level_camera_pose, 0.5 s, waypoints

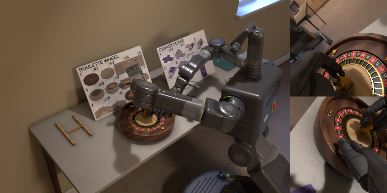R 170 1005 1220, 14 99 9, -85 17 -50, 30, tips 55 104 74, 27 143 97, 5 153 102, -18 145 98, -40 123 85. L 14 963 1142, 0 100 0, -69 0 72, 21, tips 15 -28 124, 24 -64 125, 6 -64 125, -10 -41 57, -22 -41 52. Base. Camera 1824, 0 60 80, 100 -1 0
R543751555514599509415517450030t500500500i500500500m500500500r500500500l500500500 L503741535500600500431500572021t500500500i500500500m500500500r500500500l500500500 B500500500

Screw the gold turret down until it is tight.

R543751555515598509415517450029m500499501r499500500 L503741535500600499538501592006t500490497i499507498m500505498r499499499l500499499
